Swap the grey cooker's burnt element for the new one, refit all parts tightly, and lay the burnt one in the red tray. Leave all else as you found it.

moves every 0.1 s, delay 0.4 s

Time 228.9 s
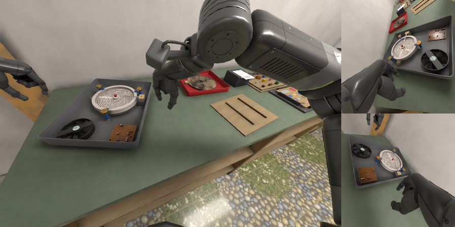C545 R503554320500600500433499575021t515522624i515572626m507544574r490540566l478539559e596528295 L389564330500600500428500431021t515479625i515428626m506457574r490460566l478461560e379537242 E488528

hold
R500499499
hold
hold
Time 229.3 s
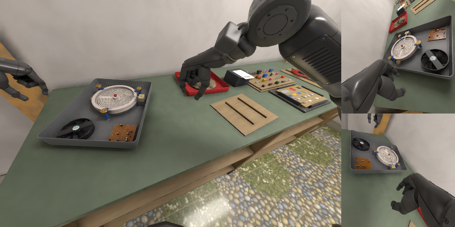C545 R521550325499600500427499569021t515522624i515572626m507544574r490540566l478539559e609532288 L389564330500600500428500431021t515479625i515428626m506457574r490460566l478461560e379537242 E488528

hold
hold
R500500499
hold
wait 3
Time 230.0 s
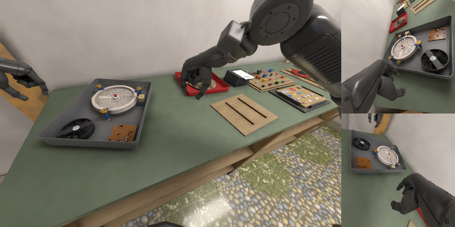C545 R521550325500600500427500569021t515522624i515572626m507544574r490540566l478539559e609532288 L389564330500600500428500431021t515479625i515428626m506457574r490460566l478461560e379537242 E488528

hold
hold
hold
hold
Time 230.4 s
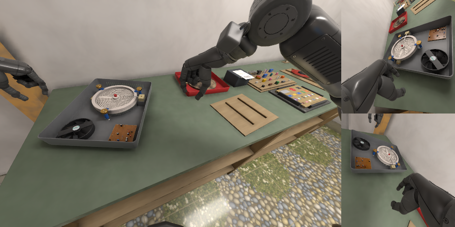C545 R521550325500600500427500569021t515522624i515572626m507544574r490540566l478539559e609532288 L389564330500600500428500431021t515479625i515428626m506457574r490460566l478461560e379537242 E488528

hold
hold
hold
hold
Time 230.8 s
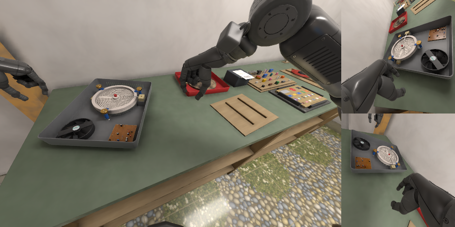C545 R521550325500600500427500569021t515522624i515572626m507544574r490540566l478539559e609532288 L389564330500600500428500431021t515479625i515428626m506457574r490460566l478461560e379537242 E488528

done
